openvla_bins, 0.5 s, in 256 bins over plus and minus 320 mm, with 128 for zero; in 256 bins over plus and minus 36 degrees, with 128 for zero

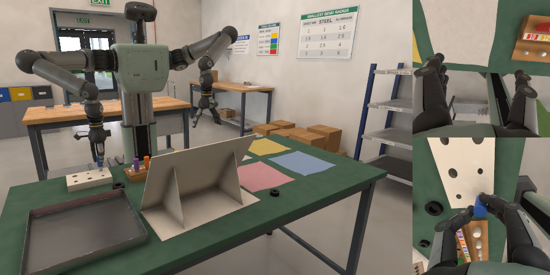R -492 97 1184, 0 96 29, -51 -25 82, 17, tips 0 -19 144, 23 6 146, 0 16 147, -23 78 145. L 2 -79 1398, 0 95 30, -86 15 -48, 126, tips 0 76 145, 23 -74 147, 0 -74 147, -23 -74 147. Base. Camera 537, 0 -95 -30

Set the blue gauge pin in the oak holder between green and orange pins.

128 119 125 128 128 128 5 128 128 128 128 128 128 128 128 128 128 128 128 128 128 128 128 128 128 255 128 128 128 128 128 128 128 128 128 128 128 128 128 128 128
